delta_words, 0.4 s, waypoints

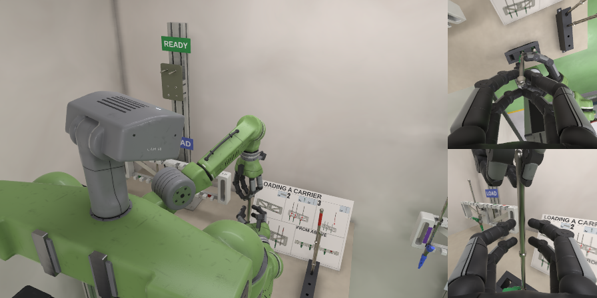R 108 734 917, -15 0 99, 99 0 15, 19, tips 19 -18 147, 18 17 147, -18 18 147, -18 -17 147. L 95 647 909, 0 100 0, 73 0 -69, 5, tips 19 9 147, 18 -12 147, -18 -5 145, -18 6 146. Base. Camera 1056, 1 46 89, 100 -2 0

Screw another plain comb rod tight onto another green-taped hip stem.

R right 0 close 1t500500500i500500500m500501500r500500500 L left 6 away 12 cw 43 close 5t500488494i500518492m500514493r500486493 B500500500
